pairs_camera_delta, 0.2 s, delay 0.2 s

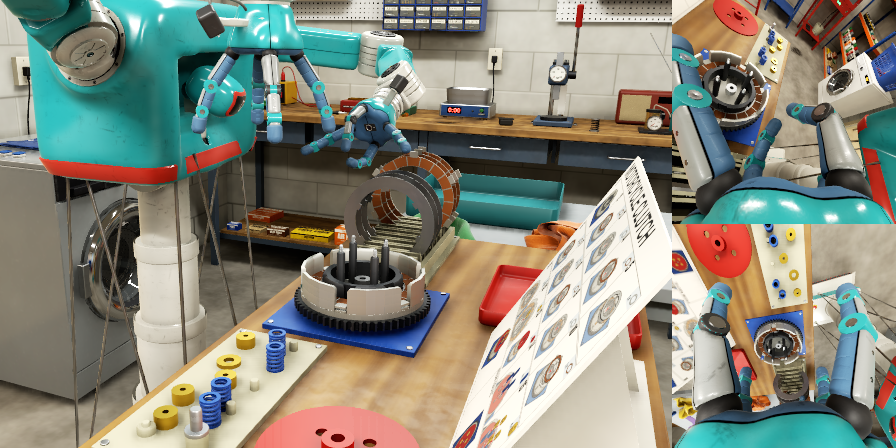R -79 -113 716, -3 96 28, -24 -28 93, 126, tips 0 -73 123, 72 0 123, 0 72 123, -72 0 123. L 21 -113 1022, -45 64 -62, -32 -77 -56, 13, tips 0 13 123, 96 0 108, 0 -13 123, -92 0 112. Base. Camera 1242, 2 -96 -28

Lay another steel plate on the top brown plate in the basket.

R: position x=+0 y=+1 z=+0 | L: position x=+21 y=-19 z=+16 rotation rx=+15.0 ry=+15.5 rz=-1.3 grip=-1 thumb thumb_x=+0 thumb_y=+0 thumb_z=+0 index index_x=+0 index_y=+0 index_z=+0 middle middle_x=+0 middle_y=+0 middle_z=+0 ring ring_x=-4 ring_y=+0 ring_z=-4
